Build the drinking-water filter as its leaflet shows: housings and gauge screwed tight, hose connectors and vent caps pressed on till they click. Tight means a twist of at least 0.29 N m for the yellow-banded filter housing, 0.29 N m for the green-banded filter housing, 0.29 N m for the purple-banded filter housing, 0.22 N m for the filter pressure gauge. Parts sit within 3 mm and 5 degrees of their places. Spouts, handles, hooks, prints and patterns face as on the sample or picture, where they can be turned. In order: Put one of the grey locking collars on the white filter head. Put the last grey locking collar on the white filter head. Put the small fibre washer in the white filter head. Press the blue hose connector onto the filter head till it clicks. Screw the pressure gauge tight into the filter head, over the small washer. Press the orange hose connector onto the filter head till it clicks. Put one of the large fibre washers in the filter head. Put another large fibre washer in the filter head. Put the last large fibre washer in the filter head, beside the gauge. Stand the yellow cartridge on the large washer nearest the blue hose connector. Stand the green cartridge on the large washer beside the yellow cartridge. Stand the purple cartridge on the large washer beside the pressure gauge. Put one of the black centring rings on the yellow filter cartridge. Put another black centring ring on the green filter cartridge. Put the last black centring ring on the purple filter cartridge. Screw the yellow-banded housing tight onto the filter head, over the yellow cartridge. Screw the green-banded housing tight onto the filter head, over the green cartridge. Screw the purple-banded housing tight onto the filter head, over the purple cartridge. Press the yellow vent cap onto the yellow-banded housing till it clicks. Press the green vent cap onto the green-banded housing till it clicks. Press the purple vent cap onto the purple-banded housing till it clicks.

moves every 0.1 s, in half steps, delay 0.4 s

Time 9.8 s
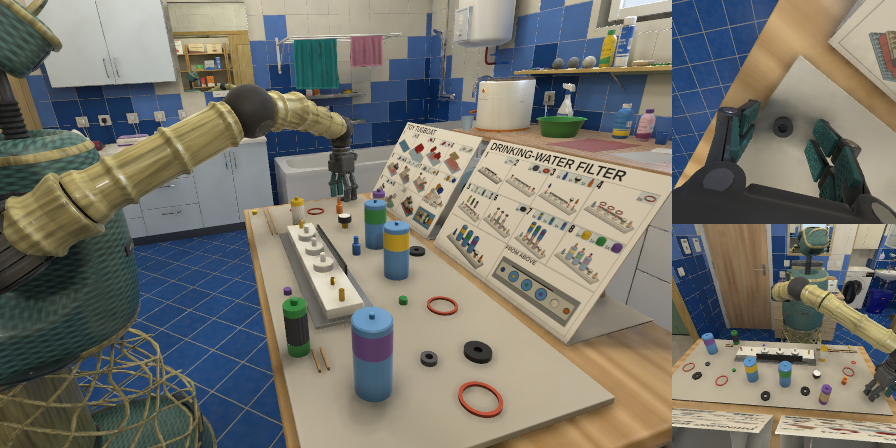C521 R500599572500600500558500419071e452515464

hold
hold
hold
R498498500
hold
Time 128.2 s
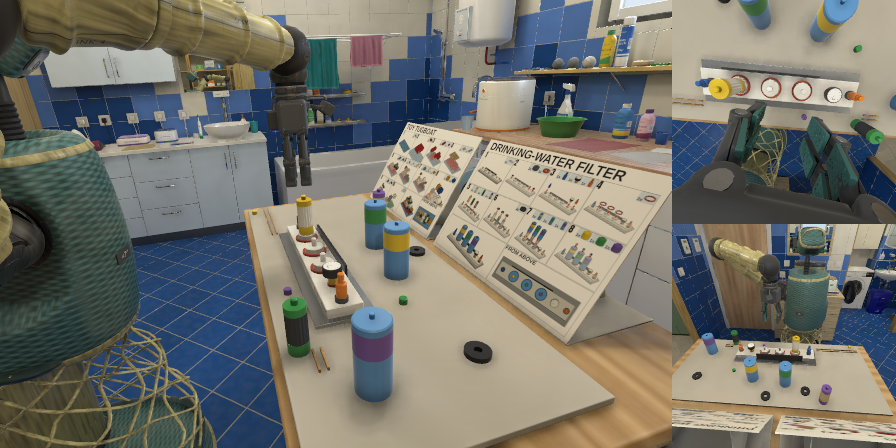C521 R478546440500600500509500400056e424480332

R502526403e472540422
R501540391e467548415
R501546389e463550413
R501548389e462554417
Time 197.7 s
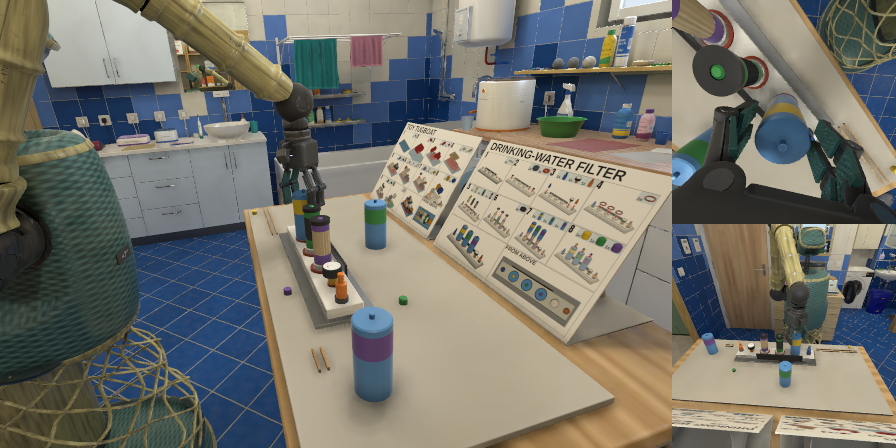C521 R476571471501600500424500565074e394445413

R500458502
R504444502
R510442501500488500500
R518452500500470502500
R538470500500442502500e553516444
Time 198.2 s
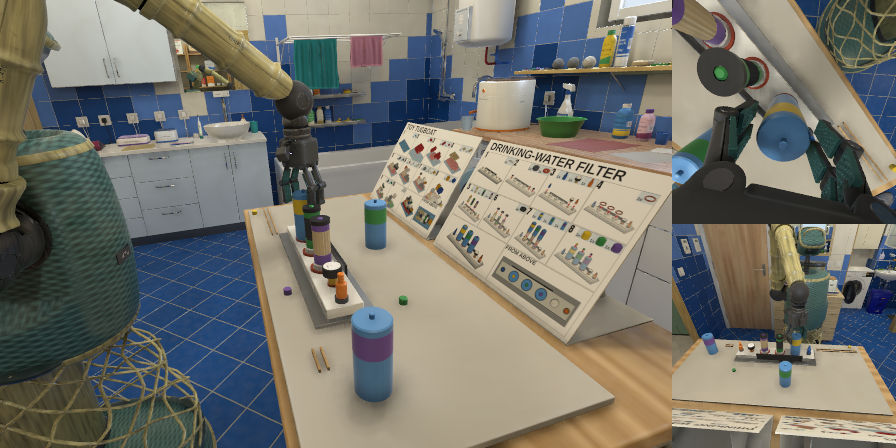C521 R476569471500600500424500566074e393444412

R560488500500416500500e584532433
R581500502500402500500e604550437
R595506505500396500500e613564446
R603512504500396498500e614574454
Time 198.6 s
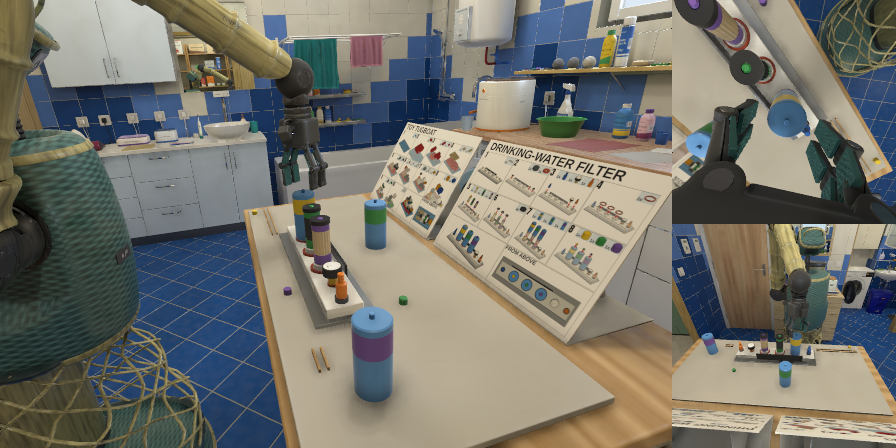C521 R478557472500600500418500557074e392443408

R601516502500396498500e607580463
R591520503500396498500e598582470
R579524504500398498500e584576478
R559528504500412498500e565564483
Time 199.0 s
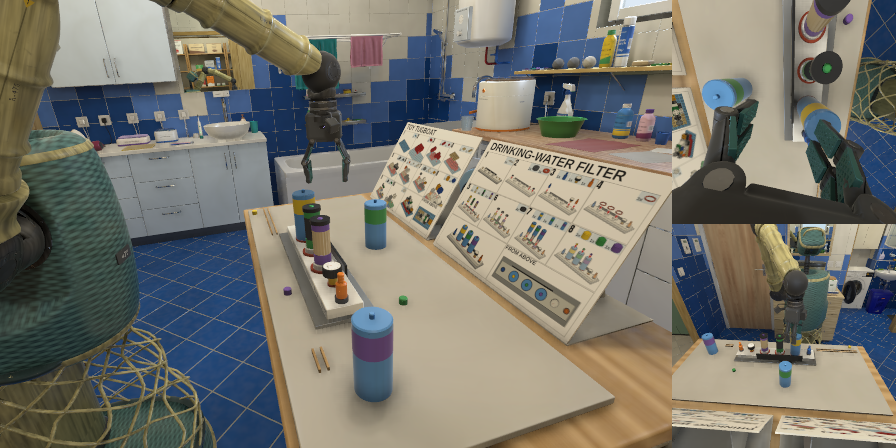C521 R494556472499600500400499491074e413453395

R540528502500432498500e545550487
R522522502500460498500
R510516501500484498500
hold
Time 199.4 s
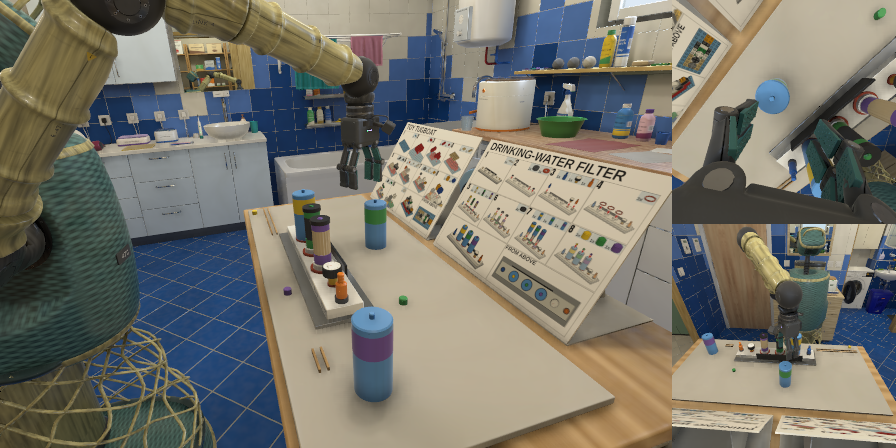C521 R514560473499600500435499424074e434470388

R498502502500500500500
hold
R500500500
R500500500
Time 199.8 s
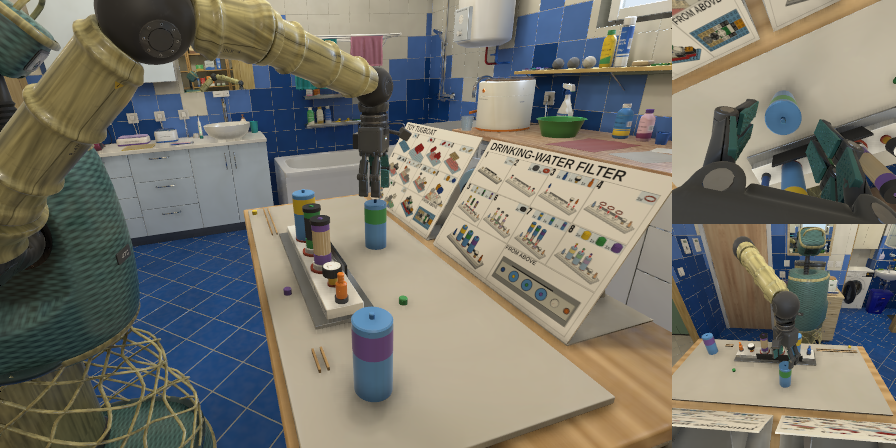C521 R521565473500600500464500407074e441478387

R500508500
R500520502
R500538502
R500550502
R500548500e514516501
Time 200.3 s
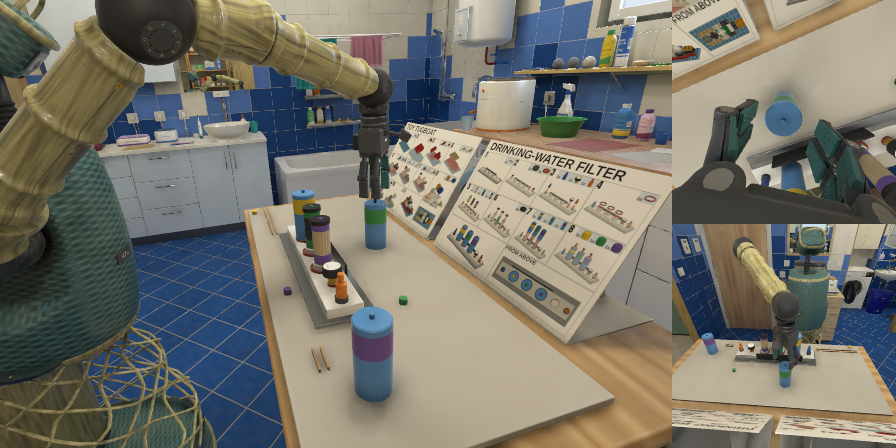C521 R521565473500600500464500407074e441478387

R500540500e514516497
R498526500
R498516500
hold
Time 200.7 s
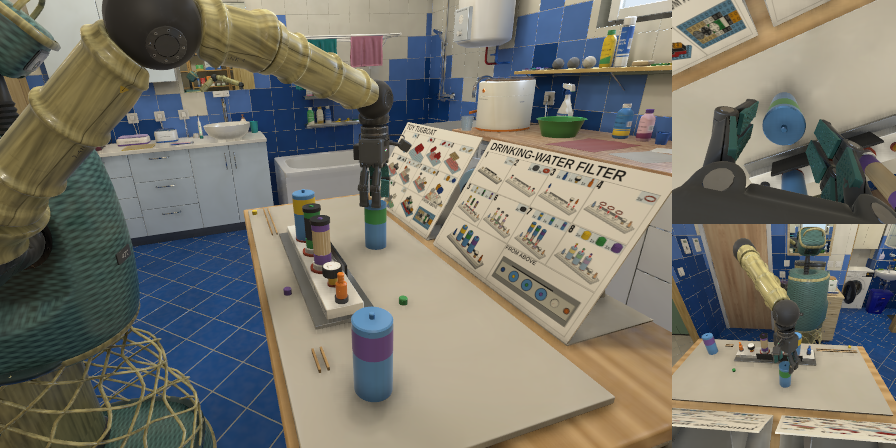C521 R521572474500600500464500407074e443480388

R500502500
hold
hold
R498500502500500500472
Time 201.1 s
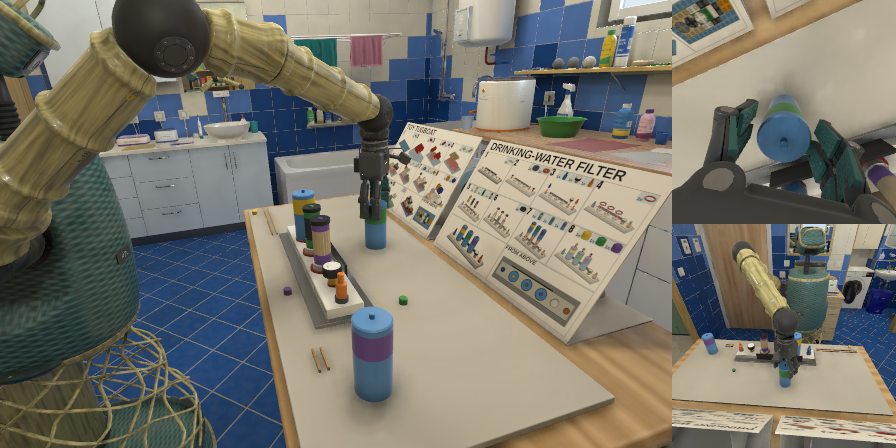C521 R521579473500600500464500407074e445482388

hold
R500500500
hold
hold
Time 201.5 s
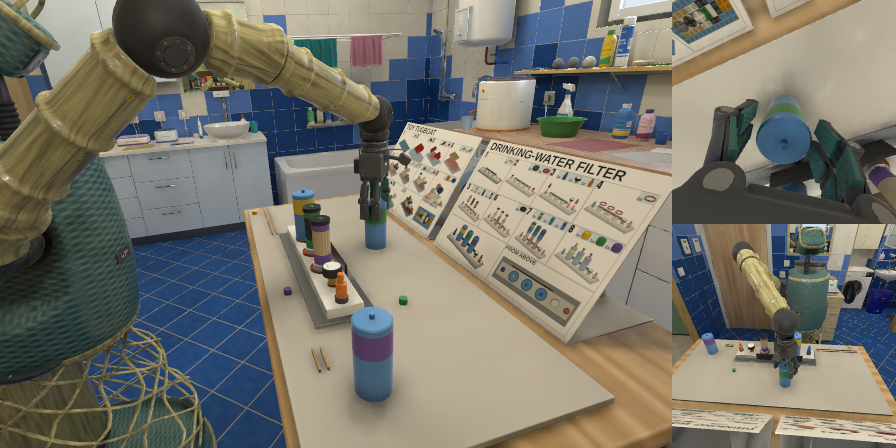C521 R521579473500600500464500407074e445482388

R500498500500500500492
hold
hold
R498488500
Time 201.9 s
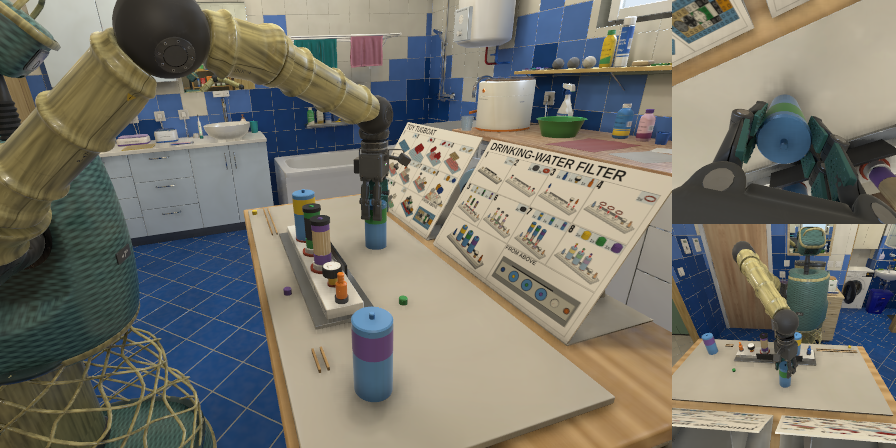C521 R521579474500600500464500407053e445483388

R494474499500498500500
R477452492500484500500
R460436484500464500500e476474456
R445420475500436500500e473476434
R439410470500412500500e474480422
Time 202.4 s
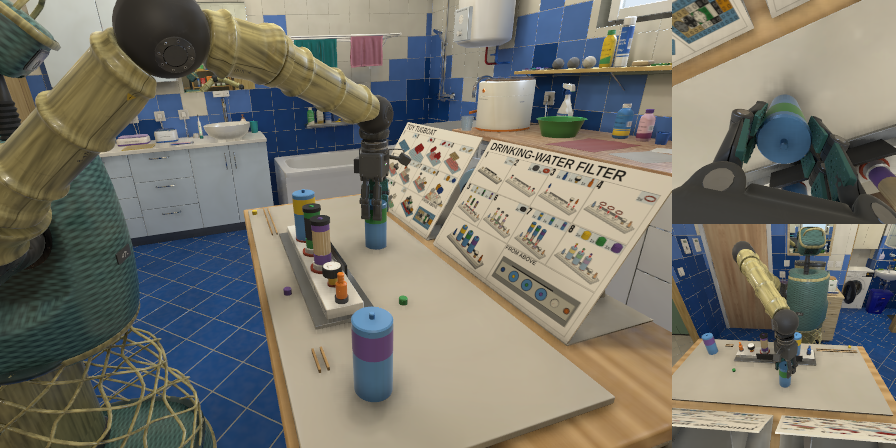C521 R521579474499600500464500407053e444482388

R435404470498400500500e474486420
R433402473498398500500e476492424
R433406471498396500500e479498428
R433412471498396502500e481502432
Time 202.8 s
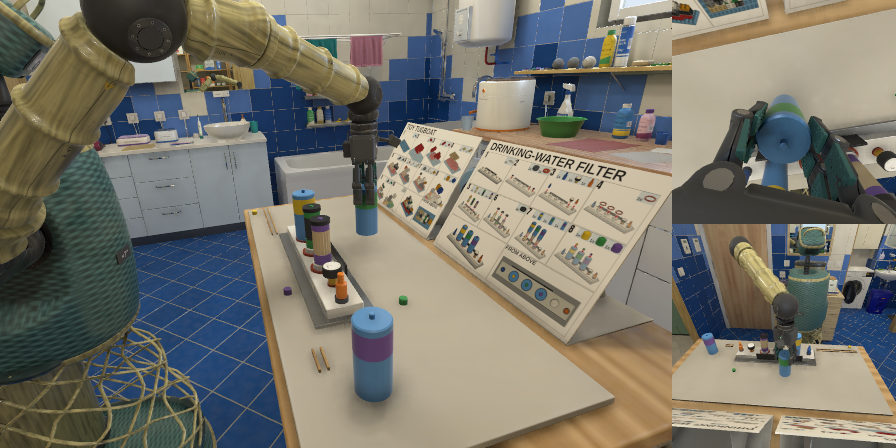C521 R513566470500600500490500400053e440477379

R435430472498396502500e488510437
R439450474500400502500e494518442
R449484477500416502500e501524450
R460510482498434500500e508528459
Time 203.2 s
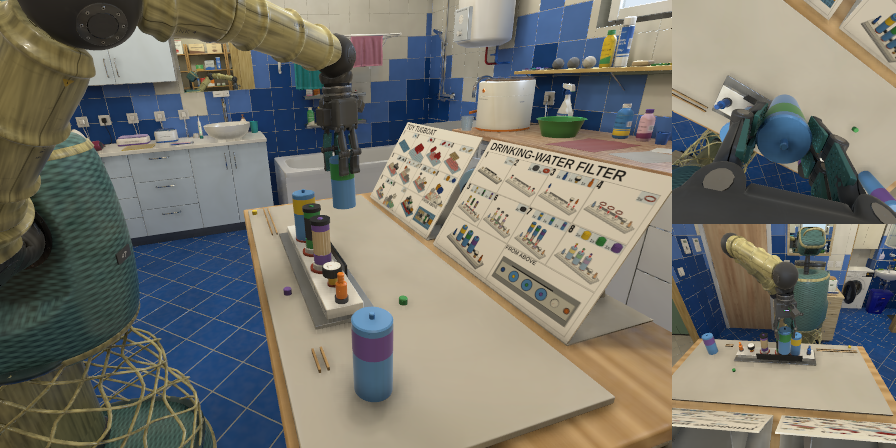C521 R499545464501600500561499421053e434474362

R475522490498462500500e508520475
R485520495500484502500
hold
hold
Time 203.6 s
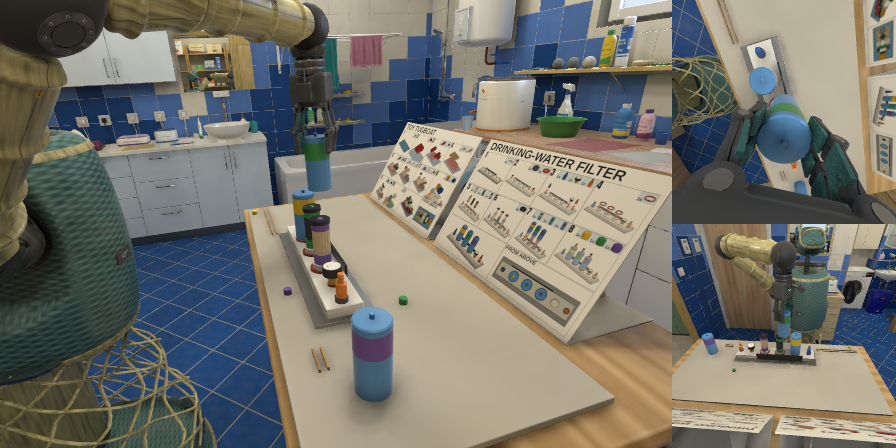C521 R486535458501600500598499480053e432477349

hold
hold
hold
R499502486
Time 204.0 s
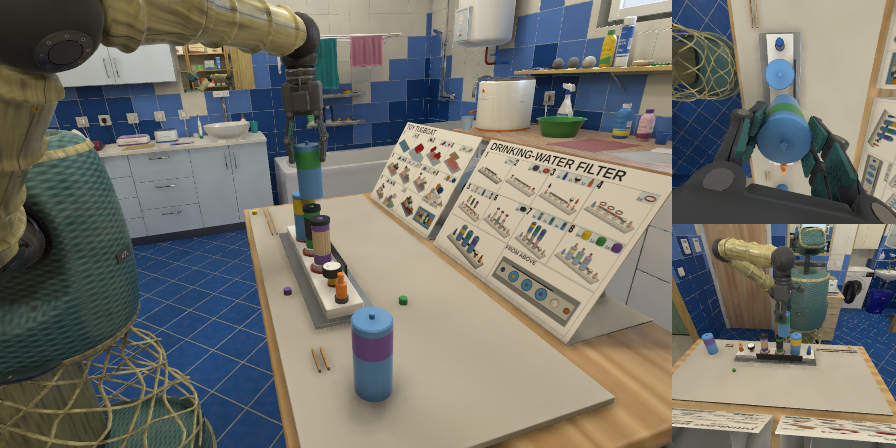C521 R482538456500600500600500498053e433480346

R499504474
R499510472
R500518478
R499524490
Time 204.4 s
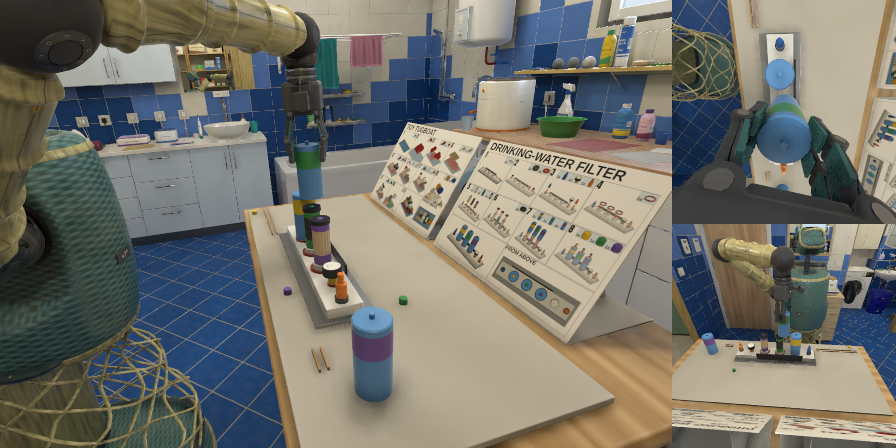C521 R482538456500600500600500498053e433480346

R498528498
R500536500e512516497
R500546500e514520497
R500554500e514518497
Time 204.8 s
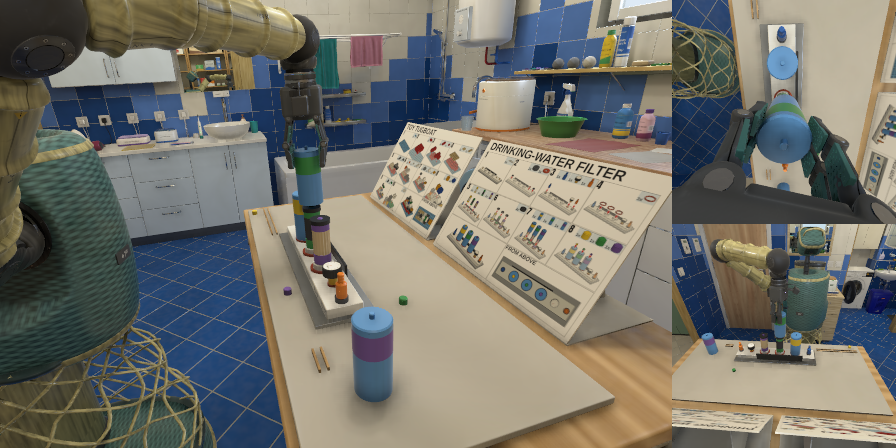C521 R482541451500600501600500498053e432482341

R500556500e514518499
R500556502e514518499
R500556500e514520499
R500542500e510514499
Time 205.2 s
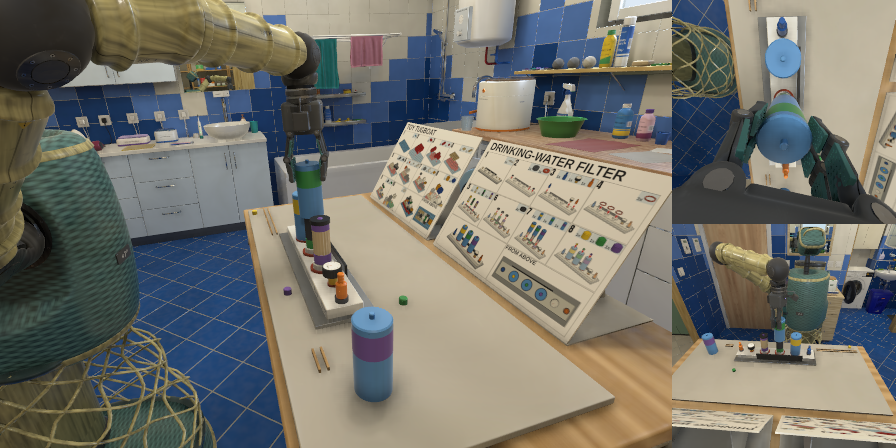C521 R482549451500600500600500498053e434485340

R498526500e506510499
R498512500e504504500
Re502502500
hold
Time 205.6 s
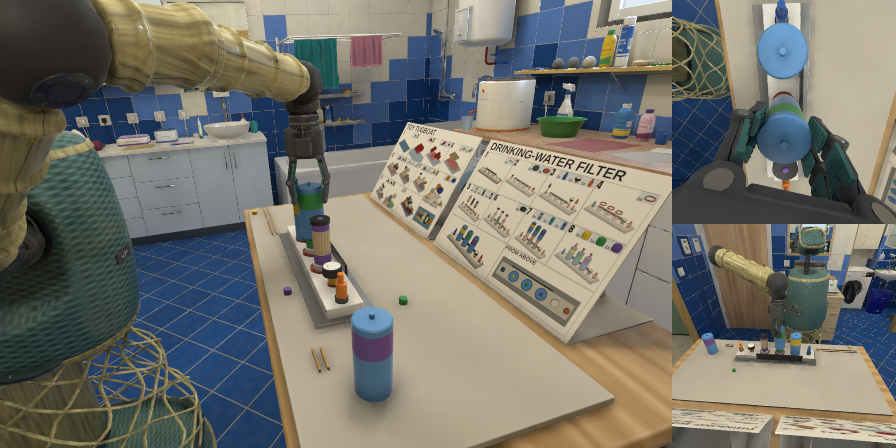C521 R482561451500600500600500498053e437489339

hold
R498504502
R498512502
R498516502
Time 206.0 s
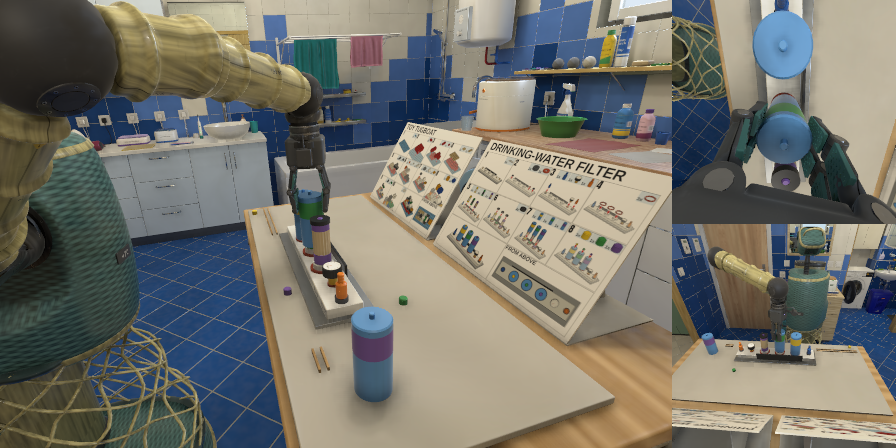C521 R482565451500600500600500498053e438490339

R498514502
hold
hold
R498504500498528500500e494490505
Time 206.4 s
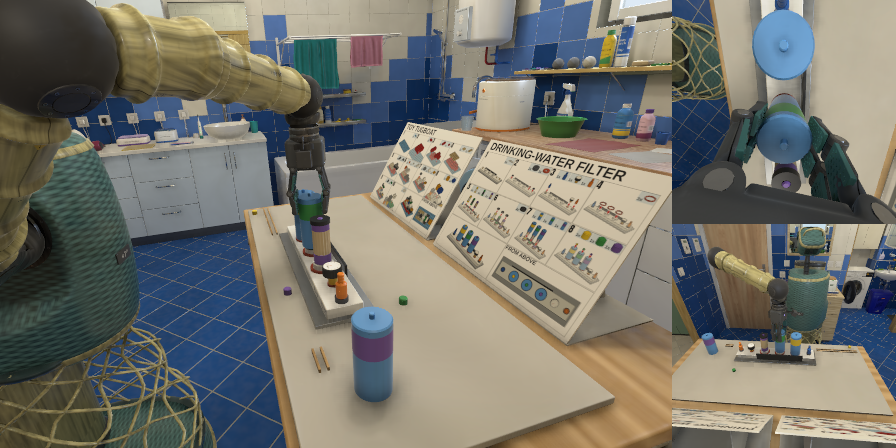C521 R482566451500600500600500498053e438490339

R498504500498560500500
R498504500500586500500e482464518
R498504500500602500500e478458522
R500504500498608500500
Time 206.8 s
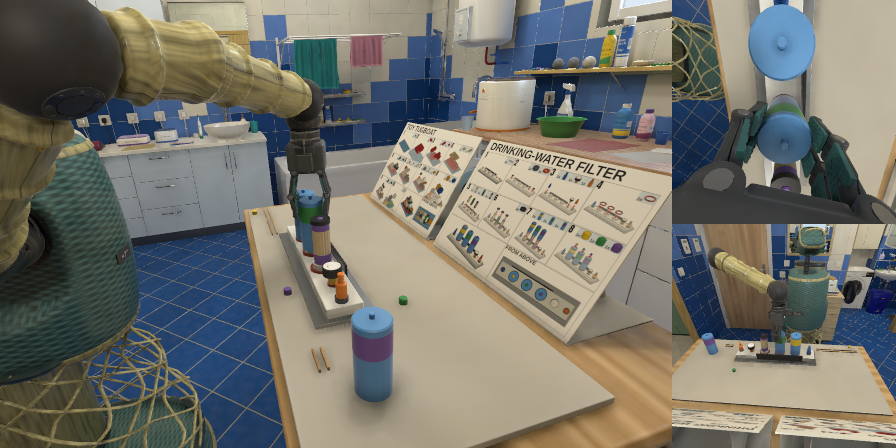C521 R482568451500600500600500498053e438491340

R500504500498610502500e471450533
R500504500500610502500
R500504500500610500500e467450535
R500504500500608500500
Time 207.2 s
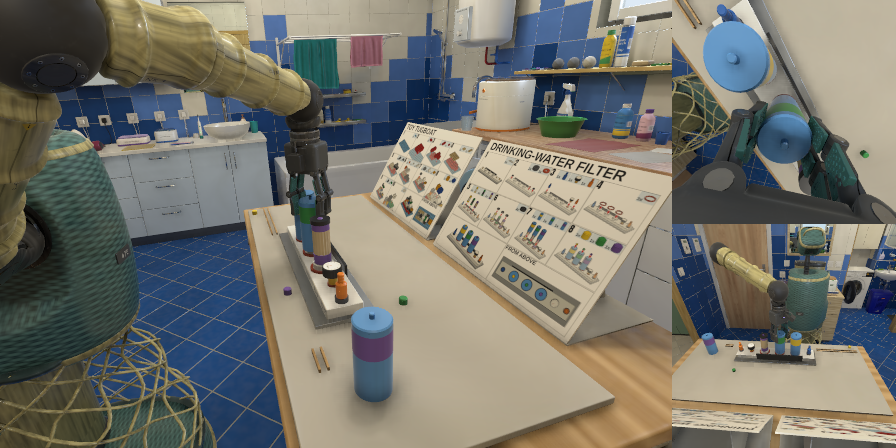C521 R482568451500600501582500443053e434484343

R500502500500610502500e464450544
R500502500500610500500
R500502500500610500500e459448554
R500502500500610500500
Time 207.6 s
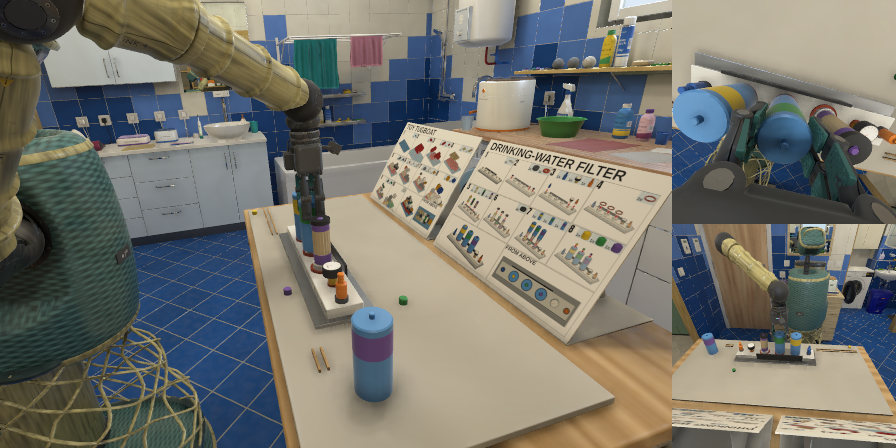C521 R482568451500600500516500401053e428473350

R500502500500608500500e454450567
R498502498500608500500
R498502498498608500500e451456577
R498502500498610500500
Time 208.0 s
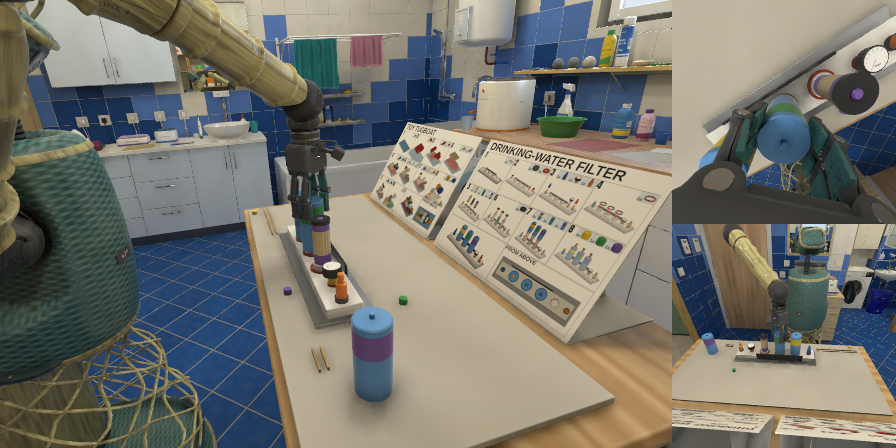C521 R482568451500600500439500421053e419462360

R498502500498606502500e452466587
R498502500498590502500
R498502500498570502500e472482559
R498502500498538502500
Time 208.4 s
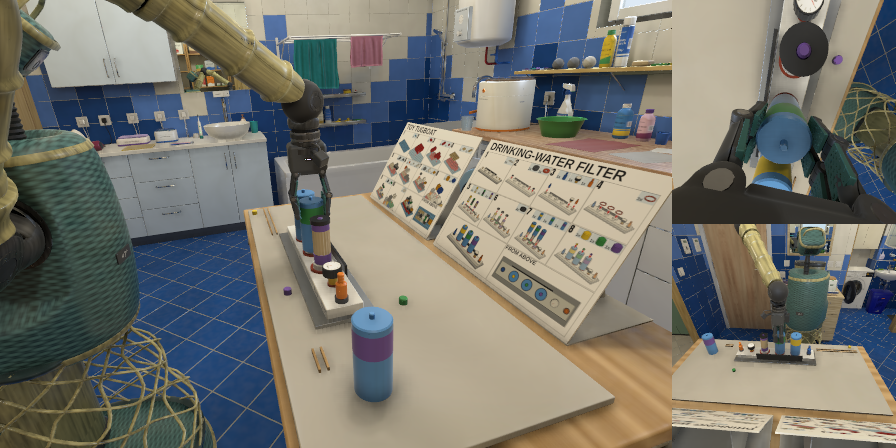C521 R482569451500600501401500490053e409452374

R498502498500514502500
hold
hold
R500498500500500500500
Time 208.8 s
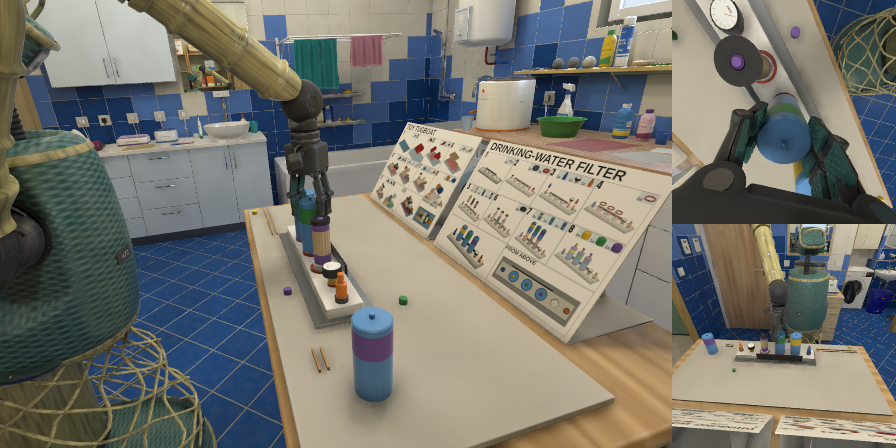C521 R482569451500600501416500554053e400446390

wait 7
R498500500500498500512
R498502500500494500500
R498502500500470500500
R498502500500442500500e527516451
R498502500498416500500
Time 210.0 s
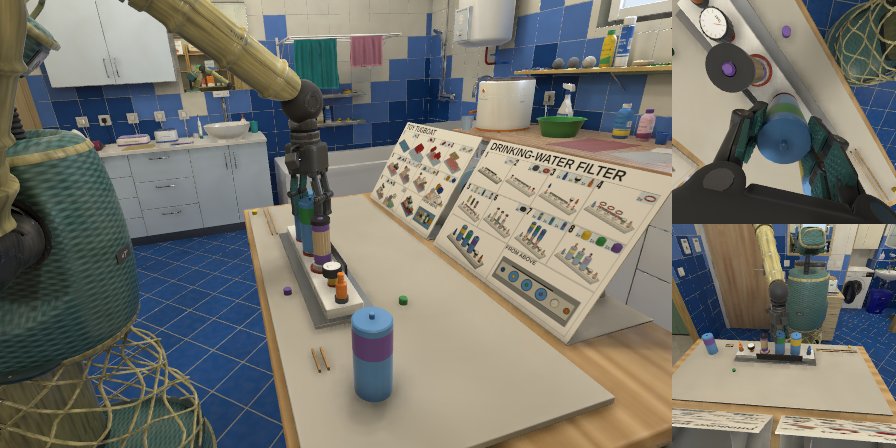C521 R482569451500600500420500560053e400445392

R498502500498398500500e548534421
R500502502500392500500
R502502500500392500500e552546416
R500500500500392500500
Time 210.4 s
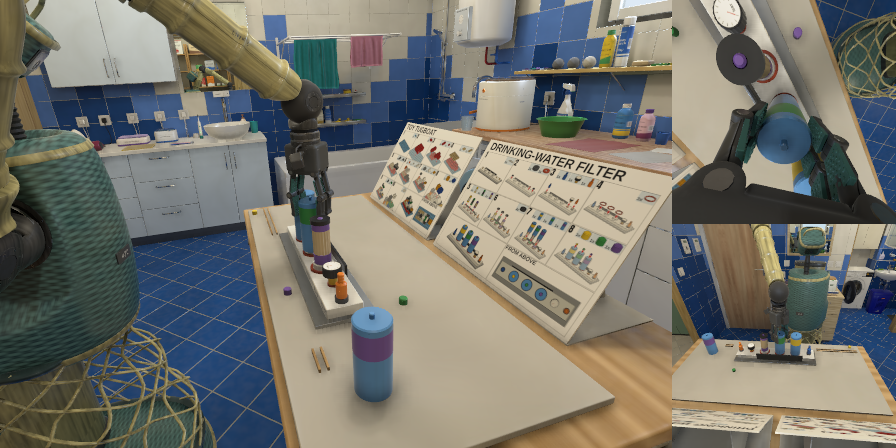C521 R482569451500600500409500541053e402447386

R498500500500392500500e547550431
R498500500500392500500
R500502500500392500500e545554443
R500500500500392500500
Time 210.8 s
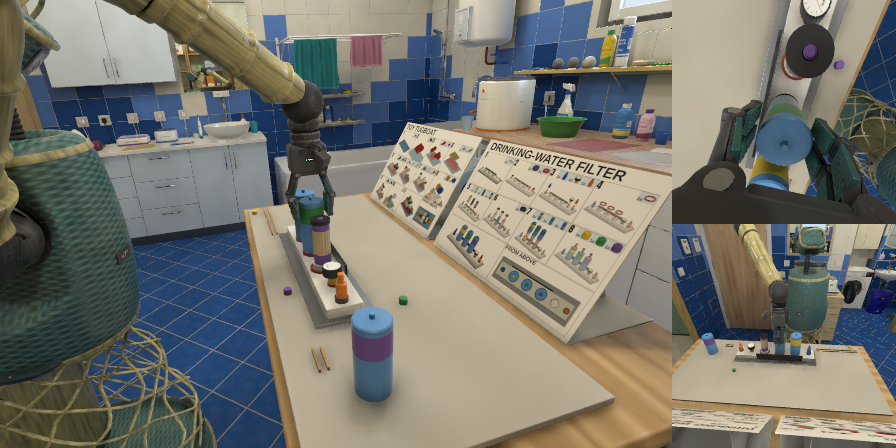C521 R482569451500600500407500464065e413455370

R500500500498392500500e542556454
R500500500498392500500
R500502502500392500500e536554462
R500502502500394500500
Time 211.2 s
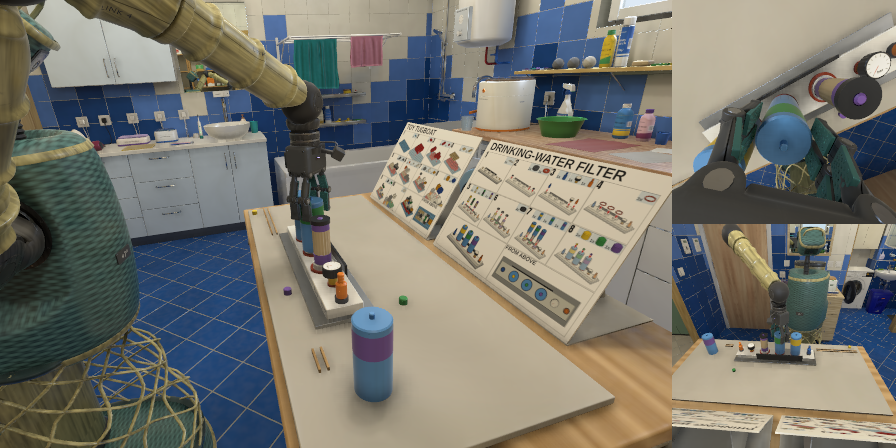C521 R482569451500600500462500408065e422465356

R500500500500394500500e531552471
R500500500500392500500
R500502500500392500500e528550475
R498500500498392500500e528550479
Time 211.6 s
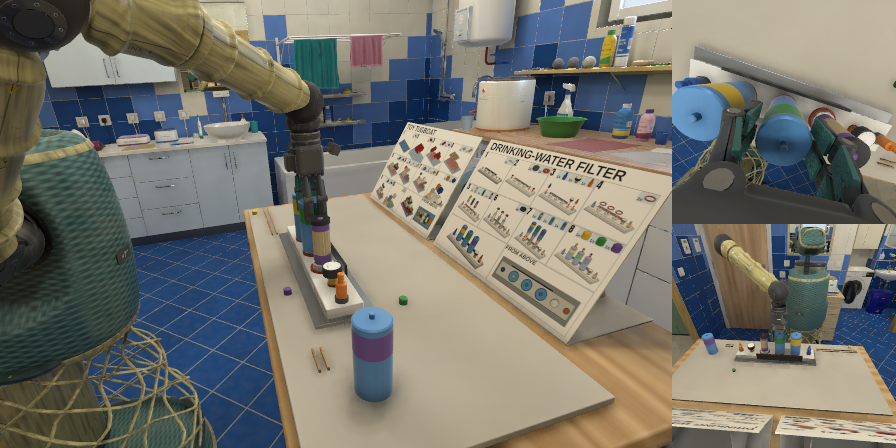C521 R482569451500600500541500409065e431477347

R498500500498392500500
R500500502500392500500e522544484
R500500502500394500500
R500502500500410500500e517536488
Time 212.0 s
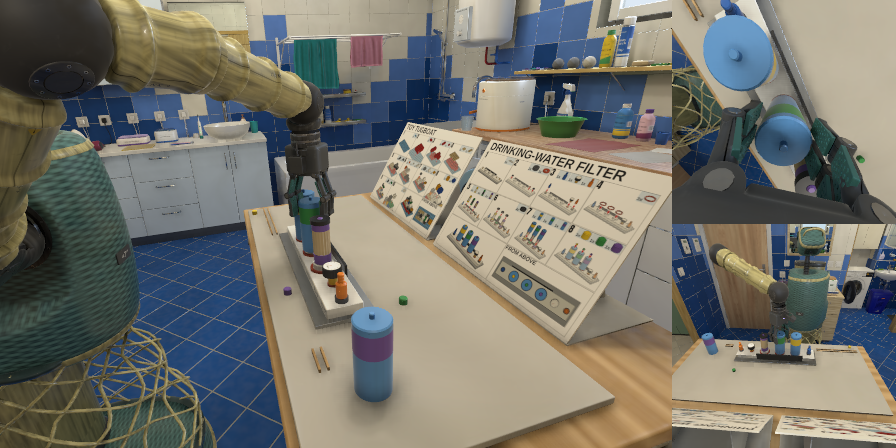C521 R482569451500600500594500467065e437488341

R498502500500432500500
R500500500500462500500
hold
hold
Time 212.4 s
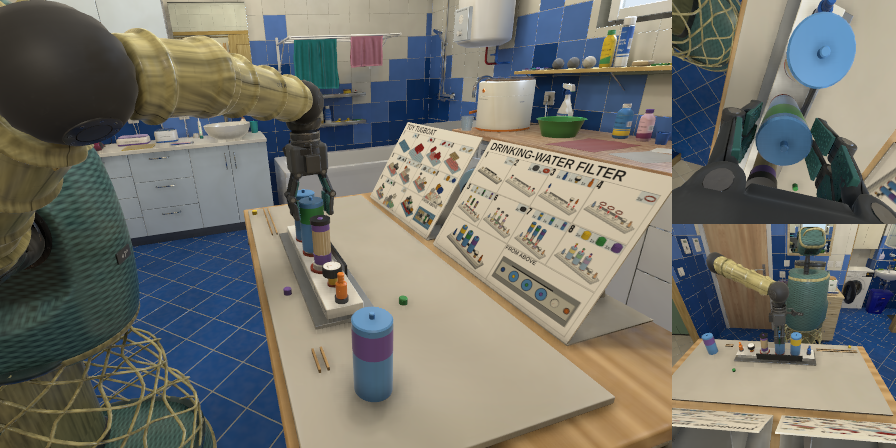C521 R482569451500600500589500545065e442497338

hold
R498500500500500500481
R498500502500504500500
R500500502500528500500e498494502
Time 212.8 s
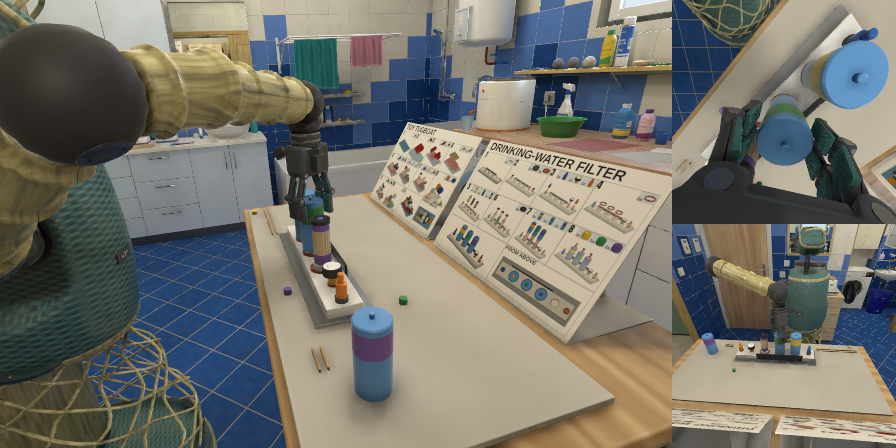C521 R482569451500600500570500571065e443501337

R500500500500558500500
R500500500500584500500e485470510
R500500500500600500492
R500500500500608500500e479458516
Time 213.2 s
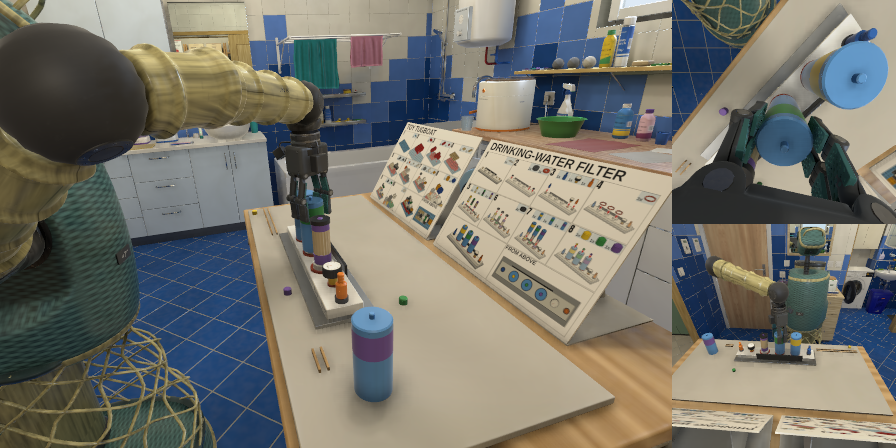C521 R482569451500600500571500570054e443500337

R500500502500608500500
R500500502500608500500e478456520
R500500502500608500500
R500500502500608502500e472452525
